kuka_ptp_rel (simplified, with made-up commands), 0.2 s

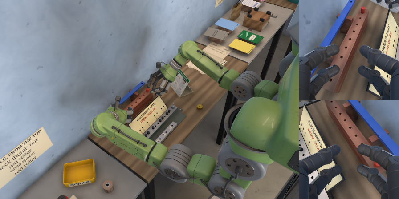R joints 6 -4 71 34 72 -99 54, 628 -93 138, 34 62 -71, 88 -48 0, 25, tips 18 -20 147, 18 20 146, -18 20 147, -18 -20 147. L joints 10 4 57 39 81 -100 41, 646 100 143, 35 -71 -61, -93 -36 -10, 30, tips 18 23 147, 18 -23 147, -18 -23 147, -18 23 147. Torso joints 763. Base. Camera 20 602 1078, 46 -50 -74, -77 -64 -5

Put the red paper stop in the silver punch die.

R: PTP_REL {A1 0.30, A2 10.31, A3 -8.10, A4 -5.48, A5 -1.42, A6 3.77, A7 -3.19}
L: PTP_REL {A1 0.78, A2 13.79, A3 -11.14, A4 -8.13, A5 0.95, A6 4.18, A7 -8.81}
L: GRIP(29.8)
